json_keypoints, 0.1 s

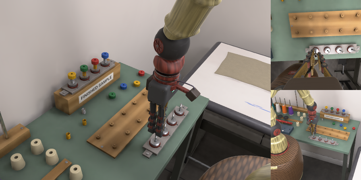R 363 -150 82, -1 0 -100, 3 -100 0, 11. Camera 147 349 623, 42 -68 -60, -82 -57 7
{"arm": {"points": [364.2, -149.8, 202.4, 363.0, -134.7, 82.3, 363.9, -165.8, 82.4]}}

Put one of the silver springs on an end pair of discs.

{"arm": {"points": [364.2, -149.2, 200.0, 363.1, -136.0, 80.0, 363.9, -163.5, 80.1]}}
